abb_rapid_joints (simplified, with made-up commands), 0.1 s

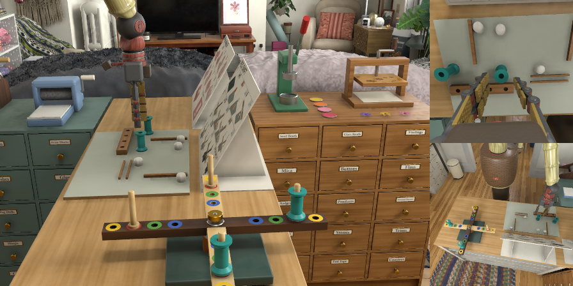R joints -45 45 34 74 0 27 44, 472 438 115, 0 0 -100, 2 -100 0, 52. Torso joints 429. Base. Camera 659 -956 574, 3 93 -37, 100 -4 -1
MoveAbsJ [-44.8,44.6,34.1,73.5,-0.3,27.2,43.9], v10, fine, tool0;
g_MoveTo 52.0;
Set_torso [428.7];
Set_base [0.0,0.0,0.0];

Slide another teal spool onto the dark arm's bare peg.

MoveAbsJ [-44.7,45.3,34.1,73.1,-0.2,26.9,43.7], v30, fine, tool0;
Set_base [-0.1,0.1,0.0];
